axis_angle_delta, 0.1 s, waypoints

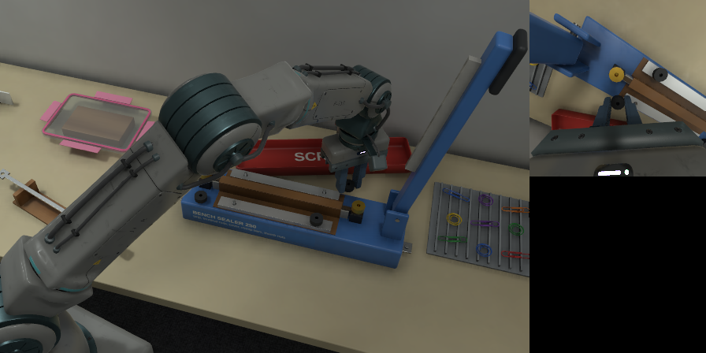R 597 -288 104, 0 -1 -100, -74 67 -1, 23. Base. Camera -138 -466 951, 60 29 -75, 45 -89 2

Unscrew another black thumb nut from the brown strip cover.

position: 0.4 -1.7 -1.1; rotation: 0.05 -0.03 -1.00 6.8; gripper: 0.0
base: 0.0 0.0 0.0
